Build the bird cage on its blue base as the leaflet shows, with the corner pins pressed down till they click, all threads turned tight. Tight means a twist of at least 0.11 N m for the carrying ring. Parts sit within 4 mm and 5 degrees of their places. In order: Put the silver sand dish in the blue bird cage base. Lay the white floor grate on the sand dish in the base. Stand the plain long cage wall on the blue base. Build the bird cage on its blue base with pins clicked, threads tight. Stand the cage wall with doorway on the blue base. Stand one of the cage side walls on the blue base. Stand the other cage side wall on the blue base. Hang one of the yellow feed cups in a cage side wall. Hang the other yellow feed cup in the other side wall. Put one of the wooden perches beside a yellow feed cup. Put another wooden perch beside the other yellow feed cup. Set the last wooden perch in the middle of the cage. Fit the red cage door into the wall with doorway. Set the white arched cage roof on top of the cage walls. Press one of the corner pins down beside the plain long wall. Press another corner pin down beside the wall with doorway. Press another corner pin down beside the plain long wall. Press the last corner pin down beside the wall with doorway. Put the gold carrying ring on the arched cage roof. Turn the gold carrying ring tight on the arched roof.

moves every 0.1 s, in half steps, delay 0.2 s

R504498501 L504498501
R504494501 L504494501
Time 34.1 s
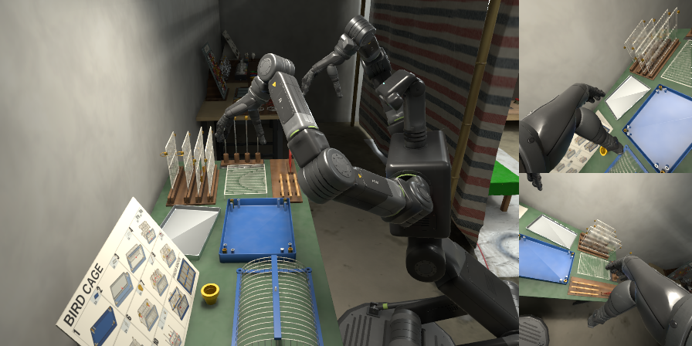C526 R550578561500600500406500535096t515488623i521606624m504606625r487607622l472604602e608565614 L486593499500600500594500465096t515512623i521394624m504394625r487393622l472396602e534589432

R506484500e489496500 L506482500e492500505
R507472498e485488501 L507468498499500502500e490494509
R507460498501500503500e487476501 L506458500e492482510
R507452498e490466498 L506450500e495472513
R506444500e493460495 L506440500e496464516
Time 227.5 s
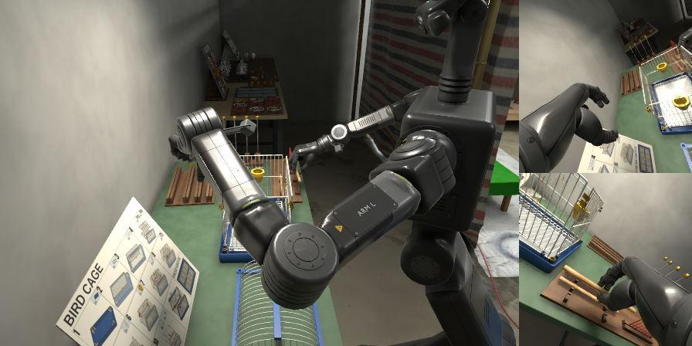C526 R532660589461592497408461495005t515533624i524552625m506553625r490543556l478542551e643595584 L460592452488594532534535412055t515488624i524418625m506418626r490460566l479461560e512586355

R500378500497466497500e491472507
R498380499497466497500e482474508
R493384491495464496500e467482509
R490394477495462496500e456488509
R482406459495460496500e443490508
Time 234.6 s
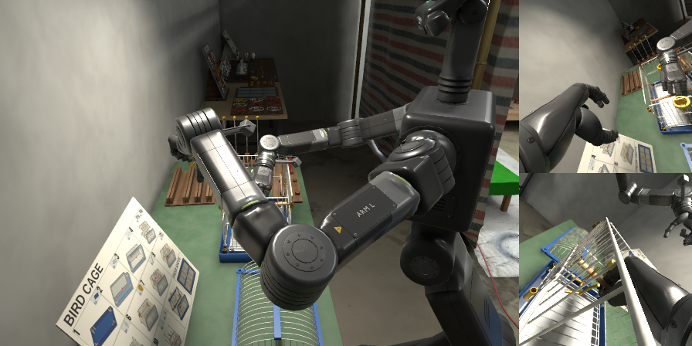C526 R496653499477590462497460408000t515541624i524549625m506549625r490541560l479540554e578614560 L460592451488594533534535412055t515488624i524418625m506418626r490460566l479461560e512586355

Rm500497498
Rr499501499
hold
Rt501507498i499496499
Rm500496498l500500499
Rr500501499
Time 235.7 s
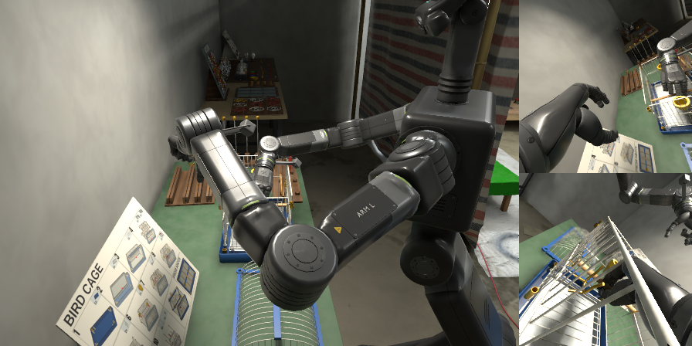C526 R496654499477590462497460408000t515540625i524549625m506548625r490542557l478541552e578614560 L460592451488594533534535412055t515488624i524418625m506418626r490460566l479461560e512586355

Rt500498499i500502500m500502499
Rt500498500i500503501m500503500
Rt500495500i501508500m500508500r500500501l501500501
Rt500490500i501516500m500516500r500498503l500500502
Rt500490500i499512499m500519500r500498504l500500503
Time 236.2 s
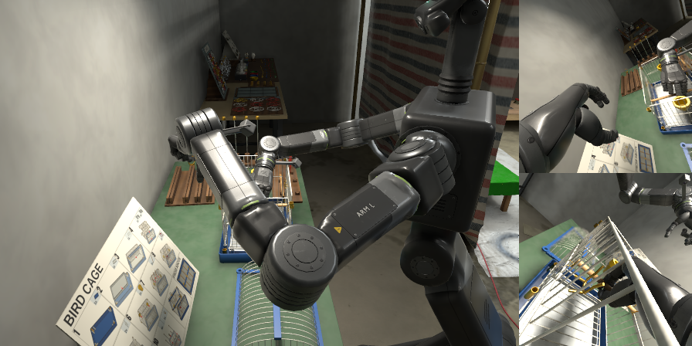C526 R496654499477590462497460408000t515538625i524551626m506551625r490542559l478540553e579614560 L460592451488594533534535412055t515488624i524418625m506418626r490460566l479461560e512586355

Rt500494500i499510500m500518500l500500503
Ri499503500m500515501r500499503
Rr500500502l501500502
R502494488r500500502
R505480491r500500502
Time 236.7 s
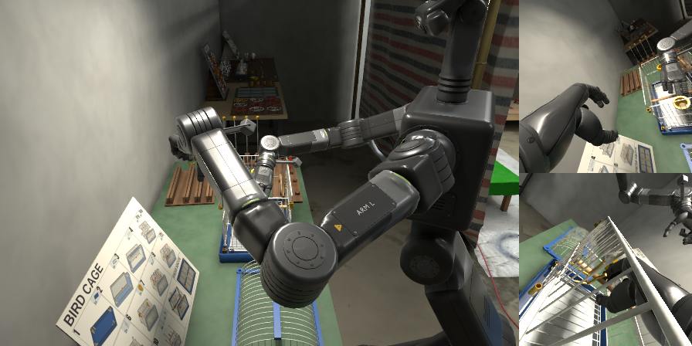C526 R496654501477589461497460409023t515528625i523566626m506566623r490540563l478540557e579614560 L460592452488594532533535412055t515488624i524418625m506418626r490460566l479461560e512586355

R509464499m500510502r500500502l500499501
R509446504
R510432506m500508503e501464524
R507410503m500504502l501500501
R506394507m500498501
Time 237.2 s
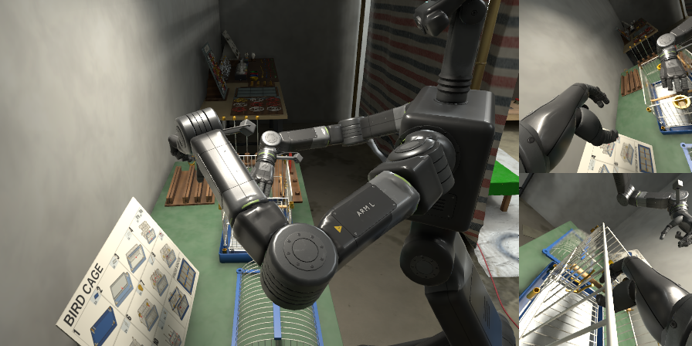C526 R497647502477589462497460408026t515528625i523565626m506571625r490540566l478539559e580610564 L460592451488594533534535412055t515488624i524418625m506418626r490460566l479461560e512586355

R508390514501506498500m500492500
R513398527501512498500m500492499e516450532
R524422548499522497500m500494499e542456546
R534446567498532495500
R540464580496538494500
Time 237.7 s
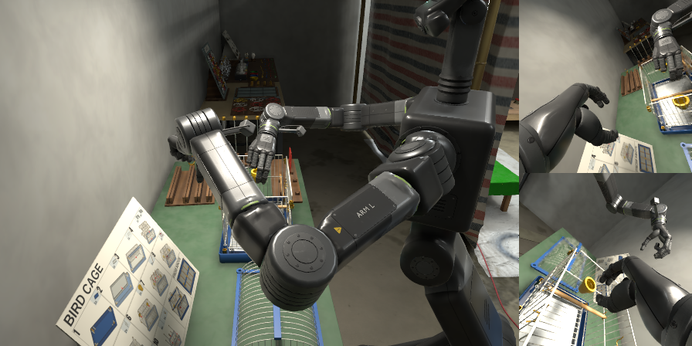C526 R499623505476590464492461408023t515528625i523565626m506567626r490540566l479539559e583598571 L460592451488594533534535412055t515488624i524418625m506418626r490460566l479461560e512586355

R539464582496540494500
R539464582496538494500
R538464579496538494500
R535464580496538494500e580468531
R535466580498538493500
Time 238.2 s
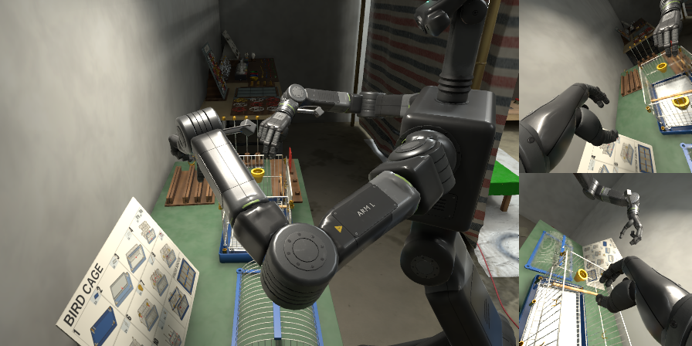C526 R507614523470590469464460416023t515528625i523565626m506566625r490540566l479539559e600594581 L460592451488594533533535412055t515488624i524418625m506418626r490460566l479461560e512586355

R537466581498538493500
R539464582498540495500
R538464579496540494500
R538464579496538494500
R536464578498538493500
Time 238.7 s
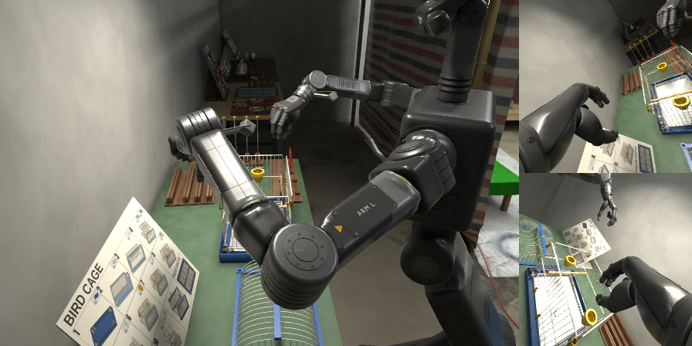C526 R516606543466591478436460434023t515528625i523565626m506566625r490540566l479539559e620587587 L460592451488594533534535412055t515488624i524418625m506418626r490460566l479461560e512586355

R536466578498538493500
R536466578498538493500
R536466578498538495500e553472497
R535464580498538495500
R534466573498536495500
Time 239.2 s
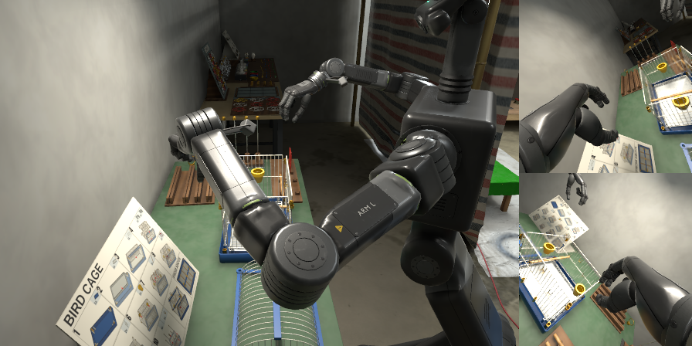C526 R525597565465593488415463462023t515528625i523565626m506566625r490540566l479539559e638579587 L460592451488594532534535412055t515488624i524418625m506418626r490460566l479461560e512586355

R524478550498524495500
hold
R501498503501502498500
hold
hold
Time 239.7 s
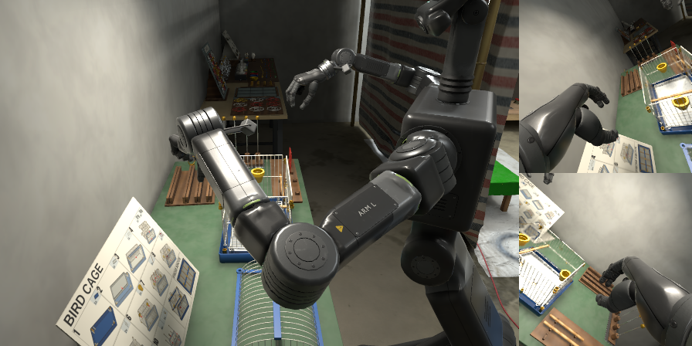C526 R531592578466594493408466481023t515528625i523565626m506566625r490540566l479539559e643577587 L461592451488594532533535412055t515488624i524418625m506418626r490460566l479461560e512586355

hold
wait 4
R499498497
hold
hold
R502498501
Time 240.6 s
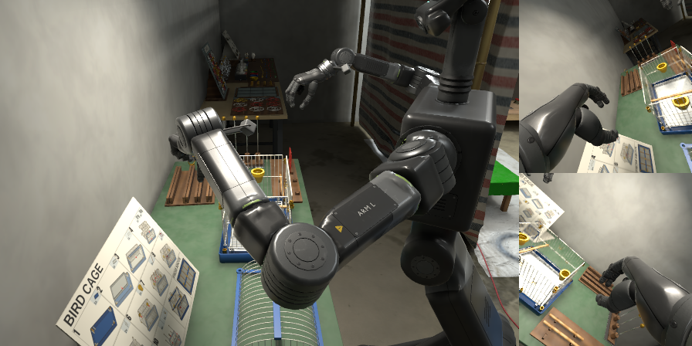C526 R531592578467594494408466481023t515528625i523565626m506566625r490540566l479539559e643577587 L461592451488594532534535412055t515488624i524418625m506418626r490460566l479461560e512586355

hold
B500498500
B499492500
B498483500
B496473500
B495465499
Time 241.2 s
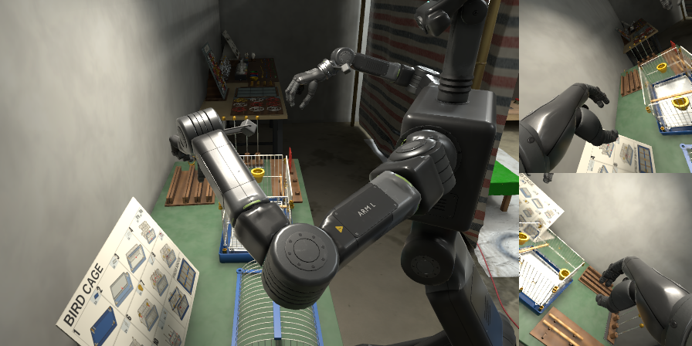C526 R532591579467594494408467481023t515528625i523565626m506566625r490540566l479539559e645577590 L462592453488594533534535413055t515488624i524418625m506418626r490460566l479461560e514586358

B494457499
B493451499
B493446500
B493443499
B492440499
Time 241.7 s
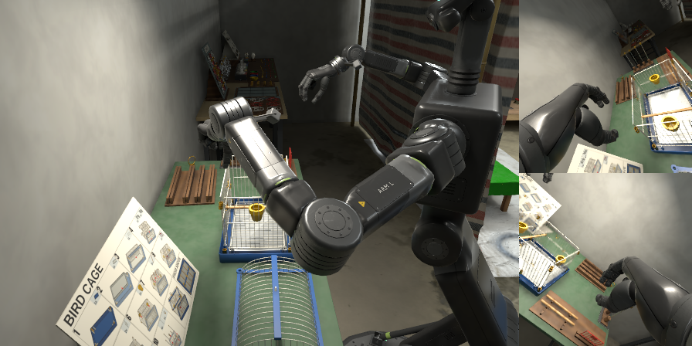C526 R548592600467594494408466482023t515528625i523565626m506566625r490540566l479539559e660577609 L477592474488594533533535412055t515488624i524418625m506418626r490460566l479461560e528586378

B491437499
B491438499
B492440499
B492442499
B493446500
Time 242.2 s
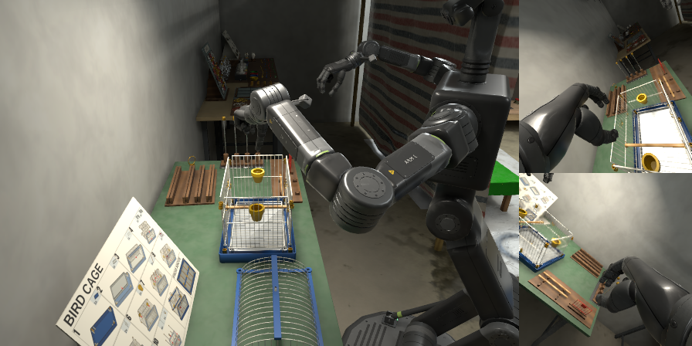C526 R569592628467594494408466482023t515528625i523565626m506566625r490540566l479539559e680577636 L498592502488594532533535412055t515488624i524418625m506418626r490460566l479461560e548586405

B494452500
B494458499
B495465499
B496474500
B498483500
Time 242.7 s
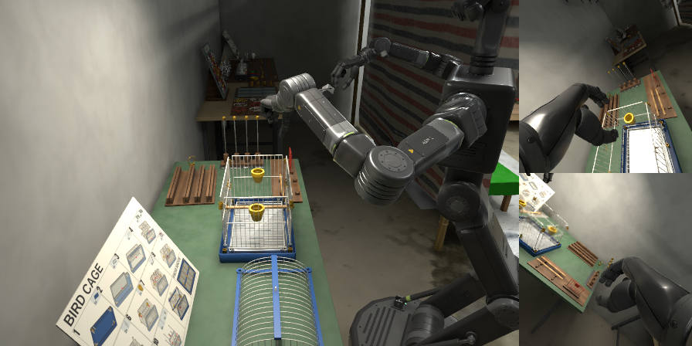C526 R584592649467594494408466482023t515528625i523565626m506566625r490540566l479539559e696577656 L513592523488594532533535412055t515488624i524418625m506418626r490460566l479461560e564586425

B499491500
hold
hold
hold
hold
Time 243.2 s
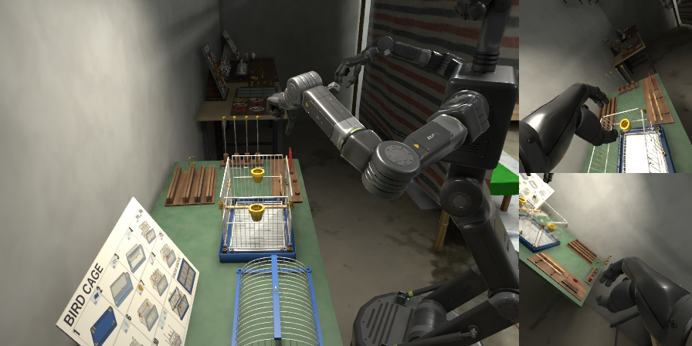C526 R587592651467594494408466482023t515528625i523565626m506566625r490540566l479539559e699577660 L515592526488594533533535412055t515488624i524418625m506418626r490460566l479461560e567586429

hold
hold
hold
hold
L508498540500486500500t500499500i500501500m500502500
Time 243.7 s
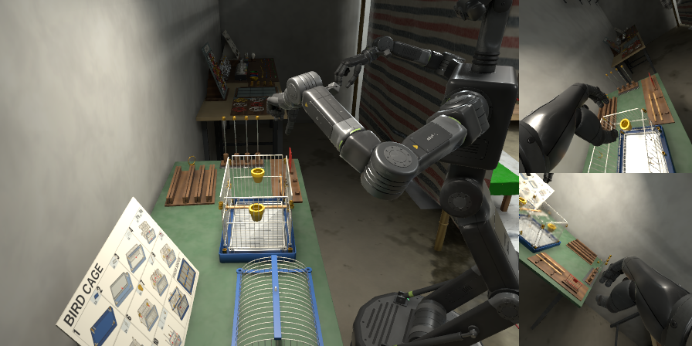C526 R587592652467594494408466482023t515528625i523565626m506566625r490540566l479539559e699577660 L516592526488594532533535412055t515488624i524418625m506418626r490460566l479461560e566586429

L517496584500474500500t500493500i500507500m500507500
L523494612501466503500t500488500i500512500m500512500
L523498612501464503500t500488500i500512500m500513500
L523512606501462503500t500489500i500512500m500512500
L521526596501462503500t500492500i500505500m500506500
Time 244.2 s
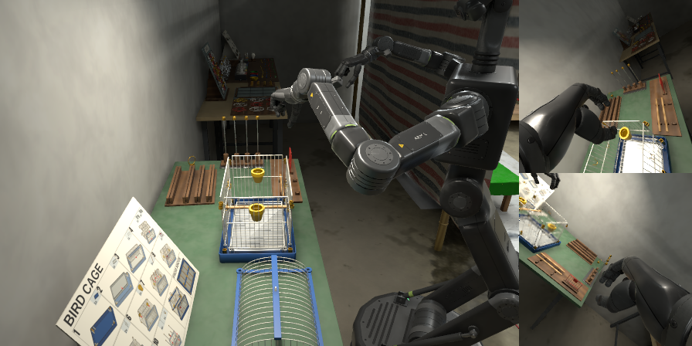C526 R587592652467594494408466482023t515528625i523565626m506566625r490540566l479539559e699577660 L519592545481594529550535421034t515478624i524429625m506429626r490460566l479461560e558589442

L519548584503462503500t500497500i500504500m500504500
L515566572503462503500t500501500i500501500
L514584559501462503500t500496499i500504500m500503499r500500499l500499499
L512594552501462503500t500498500i500501500m500500499r500499500l500499500
L512598546501464503500t500496499i500502499m500502499e507556571
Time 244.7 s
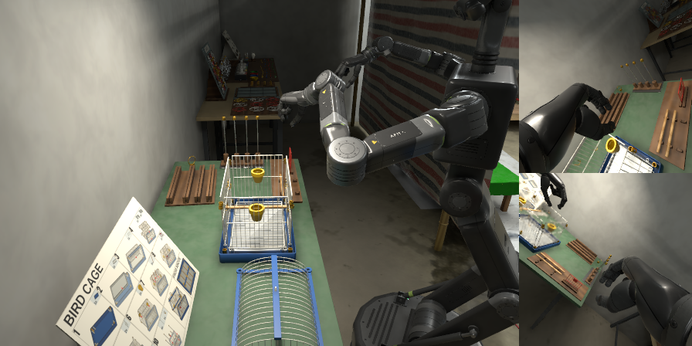C526 R587592652467594494408466482023t515528625i523565626m506566625r490540566l479539559e699577660 L523605565472593522572536441021t515472624i524436625m506437626r490460566l479461559e551598465

L511600545501466503500t500500501i500499500m500499500r500500501e511554571
L509598542501466503500e516554575
L511600543502464501500e523558580
L511600545502464501500e530556582
L509600544501466503500t500500499e535550582
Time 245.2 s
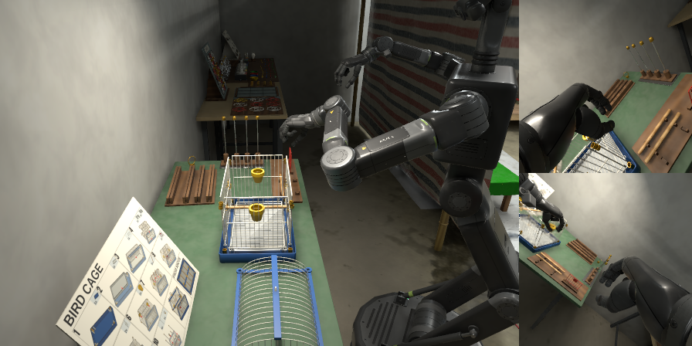C526 R587592652467594494408466482023t515528625i523565626m506566625r490540566l479539559e699577660 L525630576465593514586537465019t515470625i524437625m506437625r490460566l478460560e554612484

L509600544501466503500e540546584
L509598542501466503500e546542586
L511598545501464503500e553538591
L510592540499466502500
L507560526500478500500
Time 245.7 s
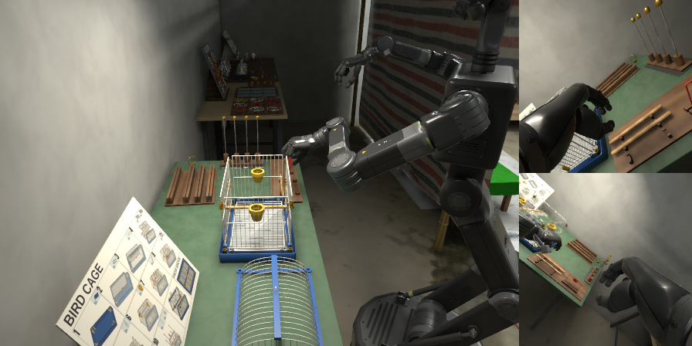C526 R587592652467594494408466482023t515528625i523565626m506566625r490540566l479539559e699577660 L527656588461592503592539493019t515470624i524436625m506436625r490460566l478460560e565623504

L503524508
hold
hold
hold
hold
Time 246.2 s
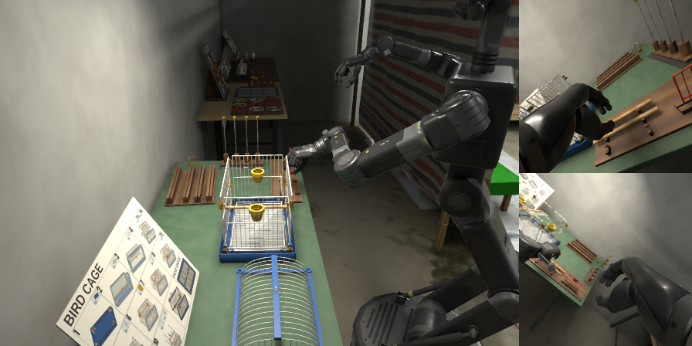C526 R587592652467594494408466482023t515528625i523565626m506566625r490540566l479539559e699577660 L528664591461592499592539502019t515470624i524436625m506436625r490460566l478460560e570625512

hold
L494526498502502501500
L489552496
L488562493500502500500
L491550495
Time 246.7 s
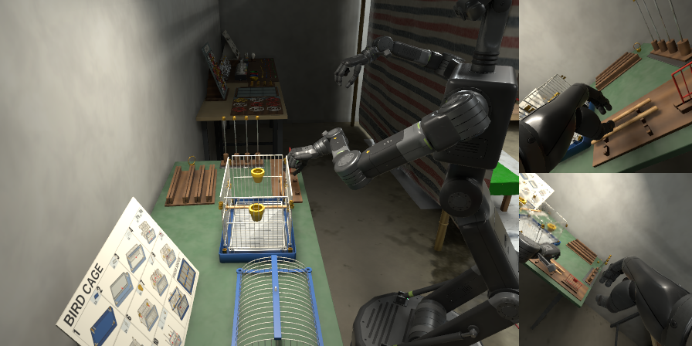C526 R587592652467594494408466482023t515528625i523565626m506566625r490540566l479539559e699577660 L527669591461592500592539501019t515470624i524436625m506436625r490460566l478460560e571627511

L496540494502502501500
L500528496
L501516496
hold
L501498498
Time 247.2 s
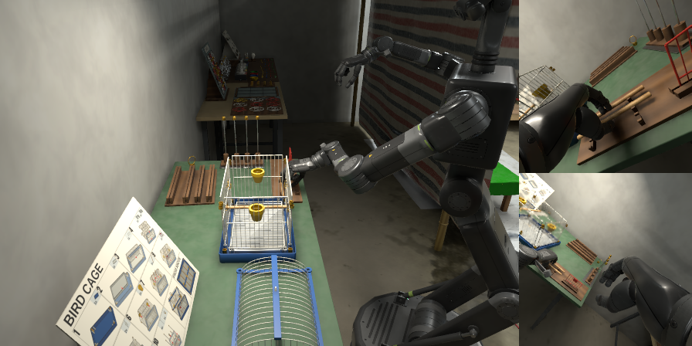C526 R587592652467594494408466482023t515528625i523565626m506566625r490540566l479539559e699577660 L526678590461592501592539500019t515470624i524436625m506436625r490460566l478460560e574630511

hold
Lt500496500i500505500m500504500
hold
Li500505500m500504500
Lt500497500i500505500m500504500
Lt500497500i500505500m500504500
Lt500501500i500506500m500505500
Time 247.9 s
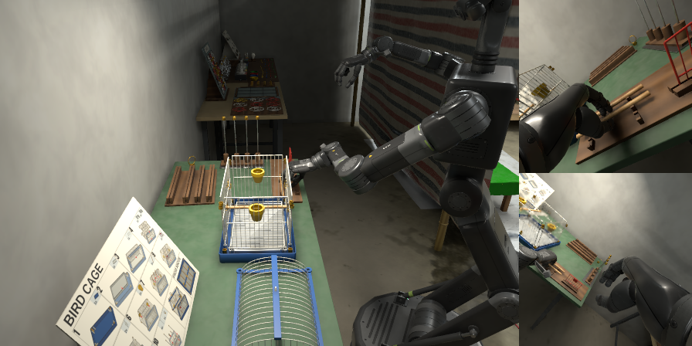C526 R587592652467594494408466482023t515528625i523565626m506566625r490540566l479539559e699577660 L526678591461592501592539500011t515467624i524442625m506441625r490460566l478460560e574630511

Li500501499m500505500
Lt500499500i499502499m499500500
Lt500493499i499503499m500500499r500500499
Lt501488497i499505499m500502498r500500497l500500498
Lt501488496i499506498m500504498l501500497
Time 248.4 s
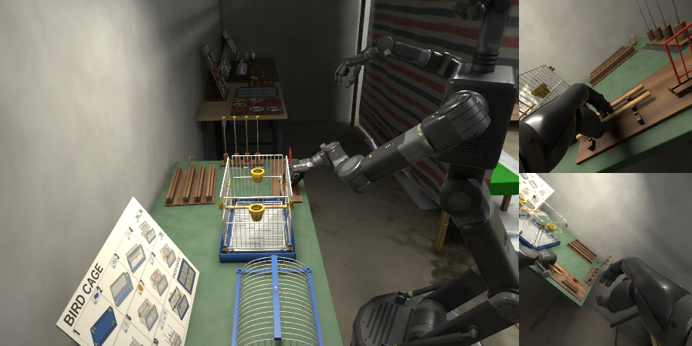C526 R587592652467594494408466482023t515528625i523565626m506566625r490540566l479539559e699577660 L525678591461592501592539500008t515468625i524445625m506445625r490460566l478460560e574630511

Lt501489497i499507498r500500497
Lm500505498r500500497l501499498
Lr500500497l501500498
Lr500500497l500500498
L501496498
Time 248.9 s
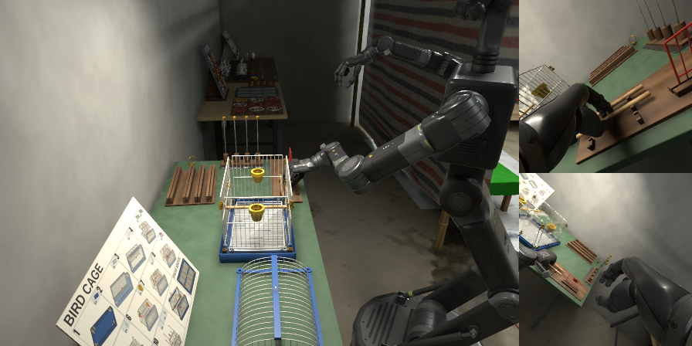C526 R587592652467594494408466482023t515528625i523565626m506566625r490540566l479539559e699577660 L526678590461592501592539500005t515465624i525445626m507445625r490460562l479460556e574630511

L501482498r500500497l500500498e491490501
L501464498
L501436498m499504499r500499498l500499498
L501422496
L501438496
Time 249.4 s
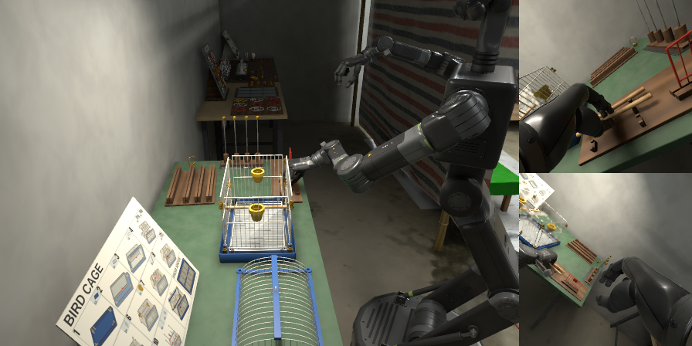C526 R587592652467594494408466482023t515528625i523565626m506566625r490540566l479539559e699577660 L526674591461592501592539500005t515466625i525446626m507445625r491460558l479460553e571628511

Lm500504498r499499499l500499498
hold
L498498499
Lr500499499
hold
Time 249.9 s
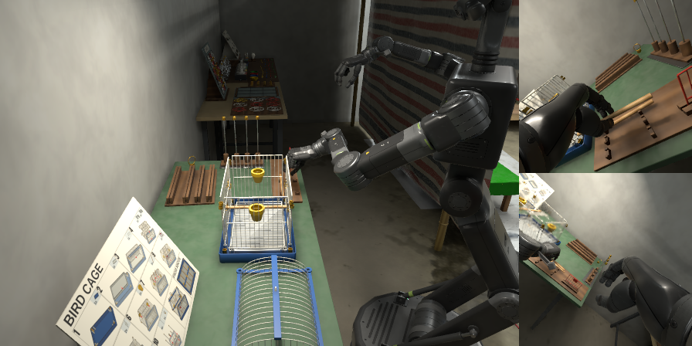C526 R587592652467594494408466482023t515528625i523565626m506566625r490540566l479539559e699577660 L526665590461592501592539500005t515466625i525446626m507445625r490459557l478458551e569626510

hold
hold
L501498496
L500496494
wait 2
L501498498
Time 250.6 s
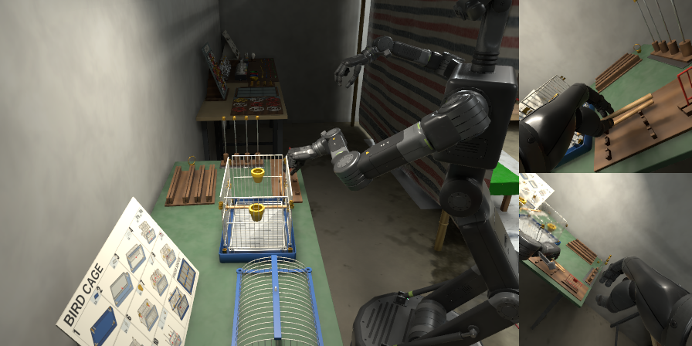C526 R587592652467594494408466482023t515528625i523565626m506566625r490540566l479539559e699577660 L525664590461592501592539500005t515466625i525446626m507445625r490458556l478458551e569626510

hold
hold
Lt503489497r500499500
hold
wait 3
L501460496503516499500
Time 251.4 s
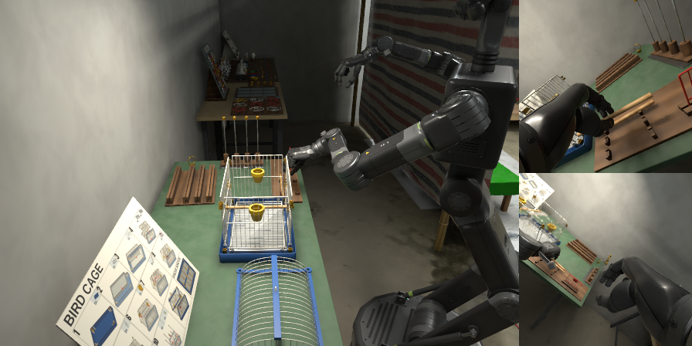C526 R587592652467594494408466482023t515528625i523565626m506566625r490540566l479539559e699577660 L525665590461592501592539500005t516466625i525446626m507445625r490457556l478458551e569626510

L500422494504530495500
L498398493506540496500
L498402493504540495500e455460444
L497406490504540495500e457456445
L496408488505540493500e462456442
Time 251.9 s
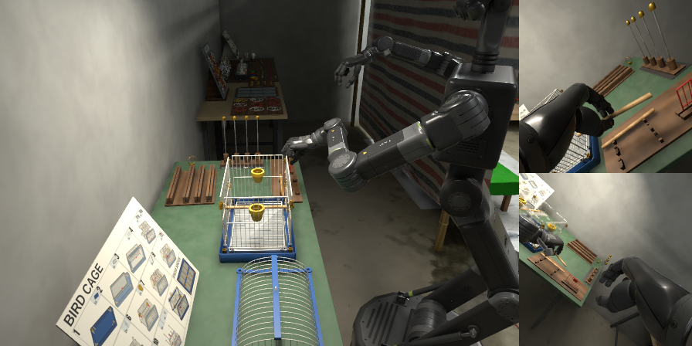C526 R587592652467594494408466482023t515528625i523565626m506566625r490540566l479539559e699577660 L525648590465593512591537480005t516466625i525446626m507445625r490457556l478458551e561621499

L492416482507540494500e469458436
L488422476507540494500
L483434466505540493500
L478442457505542493500
L473454447507542494500
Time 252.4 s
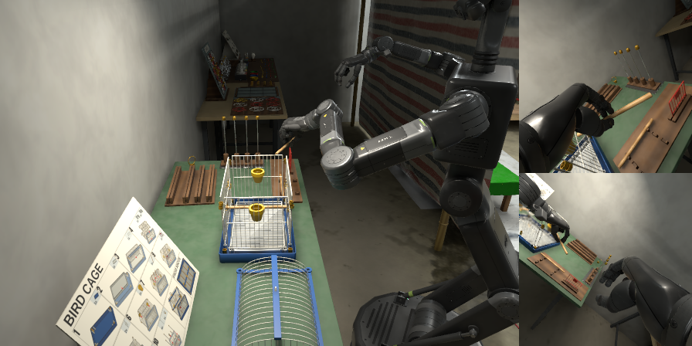C526 R587592652467594494408466482023t515528625i523565626m506566625r490540566l479539559e699577660 L523628586476594526581534451005t516466625i525446626m507445625r490457556l478458551e554610484

L468464438507540494500
L465476431505540493500
L459484424505540493500
L455492418507540494500
L450496412507540494500m499505498
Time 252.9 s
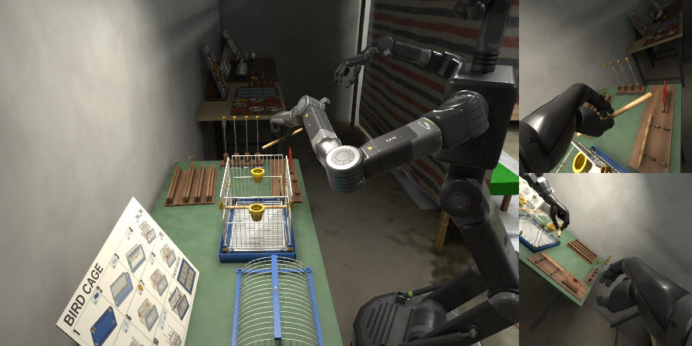C526 R587592652467594494408466482023t515528625i523565626m506566625r490540566l479539559e699577660 L516621572492593535561533428005t516466625i525446626m507445625r490457556l478458551e553601462

L449498410507540494500
L451498410507540494500
L454500414504540495500
L454498414506542496500
L453498415506542496500
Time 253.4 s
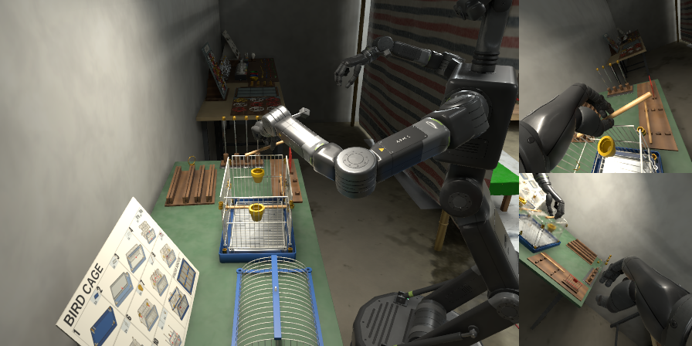C526 R587592652467594494408466482023t515528625i523565626m506566625r490540566l479539559e699577660 L505620553507591540538534414005t516466625i525446626m506445625r490457556l478458551e555598452

L458498421506538496500
L473496449503526497500
L492498477501512498500
hold
hold
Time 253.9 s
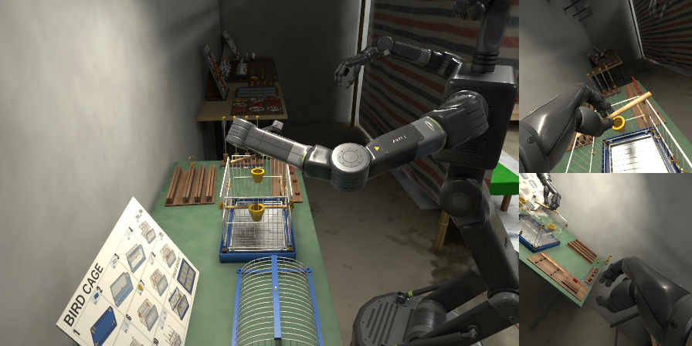C526 R586592652467594494408466482023t515528625i523565626m506566625r490540566l479539559e699577660 L495620536522589540514538408005t516466625i525446626m506445625r490457556l478458551e553598459

hold
hold
L502498501
hold
hold
hold
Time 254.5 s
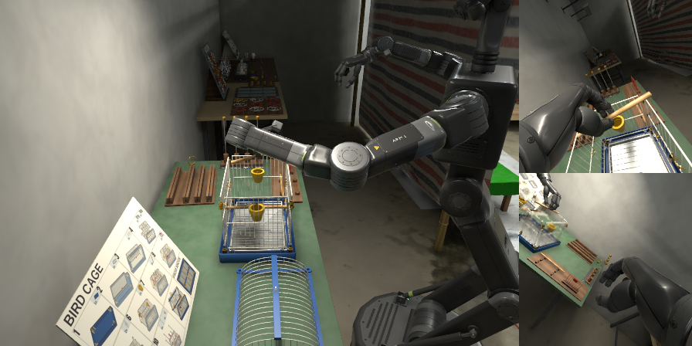C526 R587592652467594494408466482023t515528625i523565626m506566625r490540566l479539559e699577660 L496620536522589539514537408005t516466625i525446626m506445625r490457556l478458551e553598459

hold
hold
hold
L503498499t501489497
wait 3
L500506500500502506500
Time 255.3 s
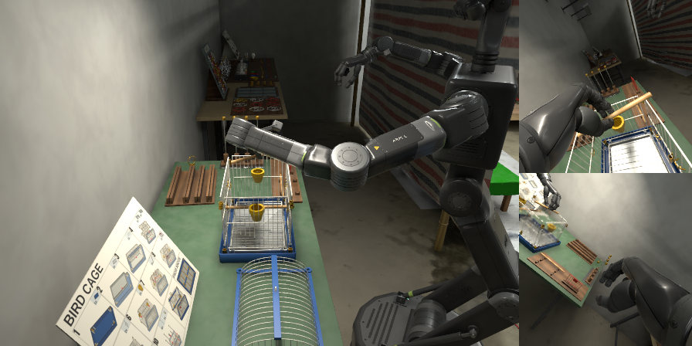C526 R587592652467594494408466482023t515528625i523565626m506566625r490540566l479539559e699577660 L496620536522589539514537408005t515466625i525446626m506445625r490457556l478458551e553598459

L497514501499504513500
L497528503
L496538500500500504500
L490546498
L486544497
L489544500e497508518
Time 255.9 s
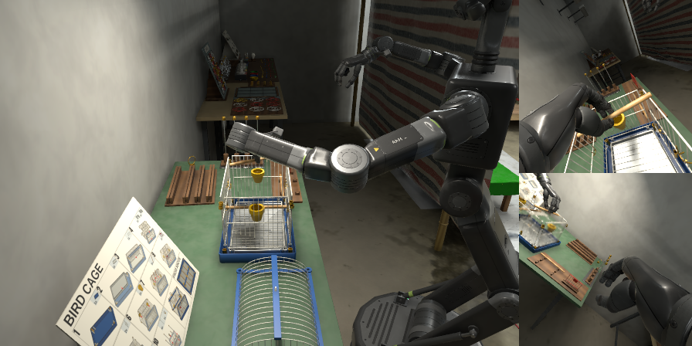C526 R587592652467594494408466482023t515528625i523565626m506566625r490540566l479539559e699577660 L494627536517591539510537408005t515466625i525446626m506445625r490457556l478458551e553601461

L498546499501500503500
L504546500500500511500
L510546497500500517500
L510544497500500522500
L510542497500500522500
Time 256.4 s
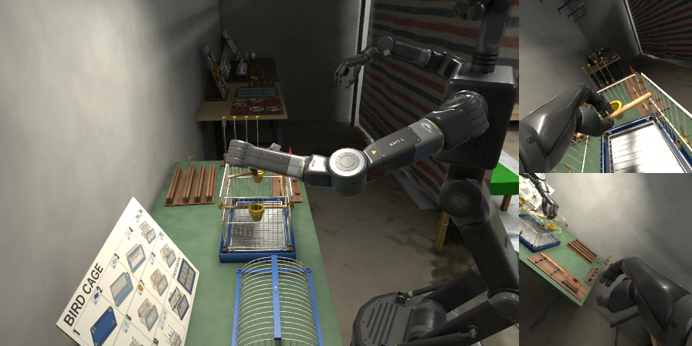C526 R587592652467594494408466482023t515528625i523565626m506566625r490540566l479539559e699577660 L493639536514591539509538408005t515466625i525446626m506445625r490457556l478458551e554605461

L507538498501500520500
L506532500500500517500
L504518500500500511500
hold
hold
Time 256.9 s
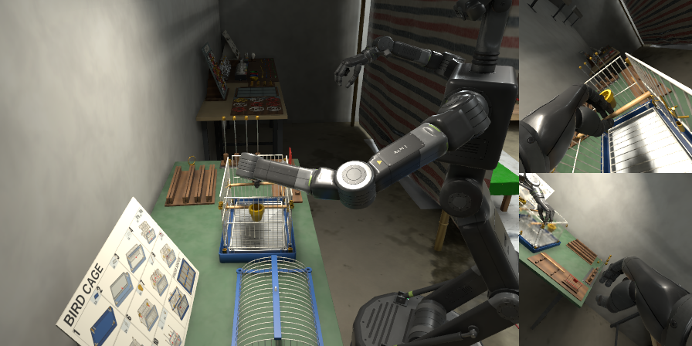C526 R587592652467594494408466482023t515528625i523565626m506566625r490540566l479539559e699577660 L494649536499592539502539408005t515466625i525446626m506446625r490457556l478458551e558610457

hold
L504498500
L506500500
L506500500
hold
hold
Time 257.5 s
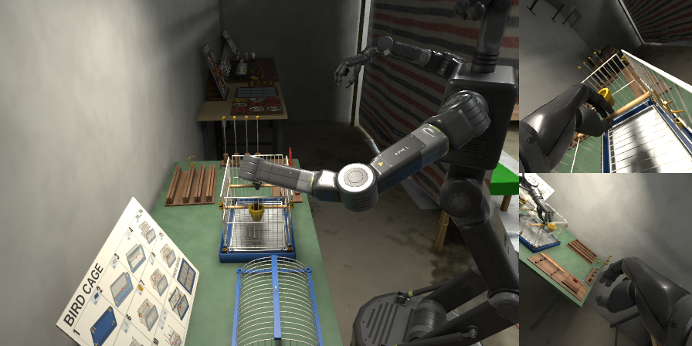C526 R587592652467594494408466482023t515528625i523565626m506566625r490540566l479539559e699577660 L494649536498592539502539408005t515466625i525446626m506446625r490457556l478458551e559611456

hold
Lt501494498i499503499m500502499
Lt501500500i500500501m500501500
Lt500501500i500499500m500499500
Lt500501500i500498500m500498500
Lt500502500i500496500m500497500
Lt500502500i500497499m500497500
Lt500503499i501490499m500494500r500501502l500501503
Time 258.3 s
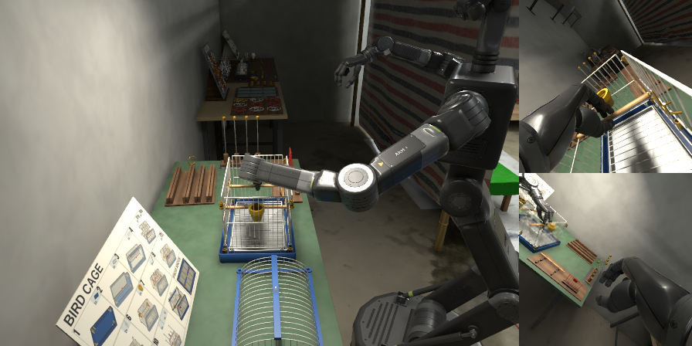C526 R587592652467594494408466482023t515528625i523565626m506566625r490540566l479539559e699577660 L494649536498592539502539408008t515469625i524447627m506444625r490457556l478458551e559611456

Lt500501499i500491498r500502506
Lt500499499i500494499r500501505l501502506
Lt500497500l500501503
L503486499r500500502
L503468499r500500502l500500502
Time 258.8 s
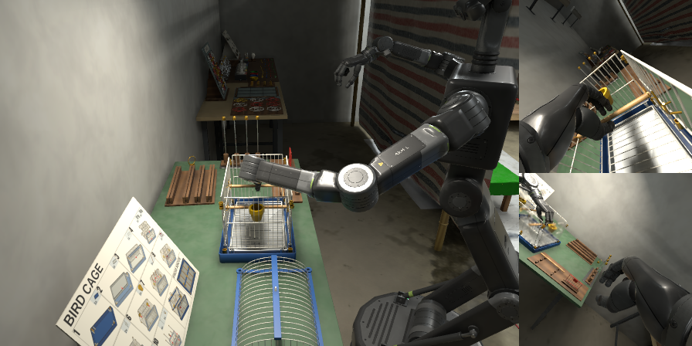C526 R587592652467594494408466482023t515528625i523565626m506566625r490540566l479539559e699577660 L494649536498592539502539408017t515470624i524437625m506438625r490459561l479460555e559611456

L501438498e492472486
L501408498r500500502e489460483
L501386498l500500502e487452484
L503378499e487452490
L503400499r500501501l501500501e489460496
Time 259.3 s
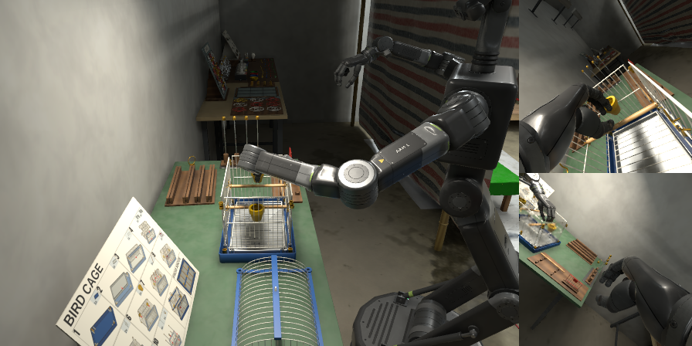C526 R587592652467594494408466482023t515528625i523565626m506566625r490540566l479539559e699577660 L494636536498592539502539408015t515468624i524438625m506438625r490459564l478460558e557604453

L503448499
L501486498r500501501
hold
L501498498
hold
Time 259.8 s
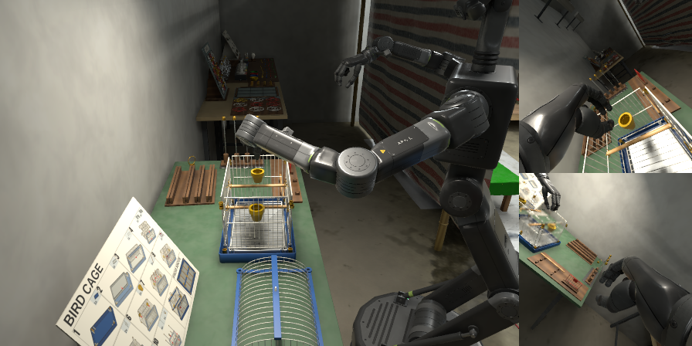C526 R587592652467594494408466482023t515528625i523565626m506566625r490540566l479539559e699577660 L494621536498592539502539408015t515468624i524438625m506438625r490460566l479460559e555599452

hold
hold
hold
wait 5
R476526474500502500500t500501500i500499500m500499500 L528460487498488499500
R450554451499504502500t500506498i500497499m500497499r500501499l500500499 L556424477496476499500
